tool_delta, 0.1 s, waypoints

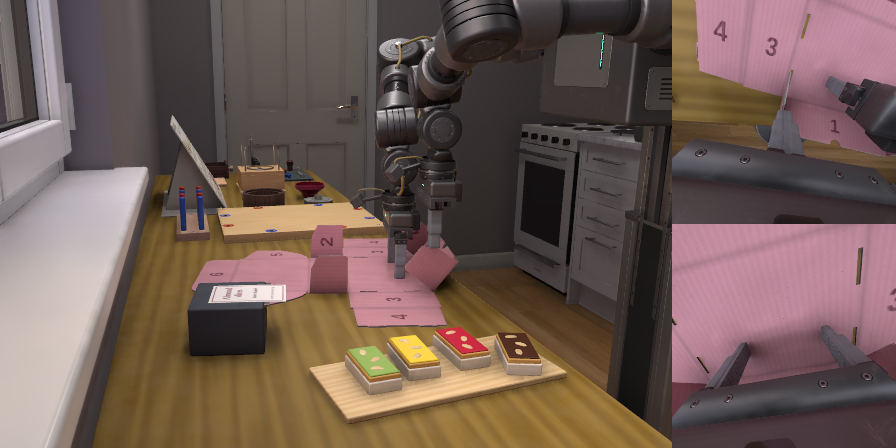R 126 391 1260, -1 100 0, -5 0 100, 99. L 183 305 1130, 0 100 0, -8 0 100, 0. Camera 1206, 0 23 97, 100 0 0

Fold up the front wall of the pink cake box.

R499501511500499499499 L522500518499499500501
